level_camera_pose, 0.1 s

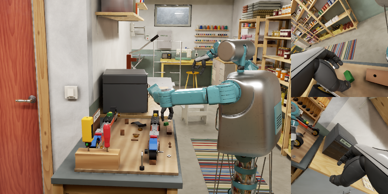R 365 277 2135, -17 98 6, -93 -18 31, 21, tips 15 22 125, 15 72 126, 6 44 74. L 143 552 1921, 0 100 0, -71 0 -70, 49, tips 15 -15 124, 24 -78 125, 6 -78 125. Base. Camera 1495, 0 21 98, 100 -1 0
R591569784483598506407482531021t500500500i500500500m500500500 L536638730500600500429500430049t500500500i500500500m500500500 B500500500

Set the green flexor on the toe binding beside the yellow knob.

R591569784483598506407482531022 L536642730500600500429500430049i500499500
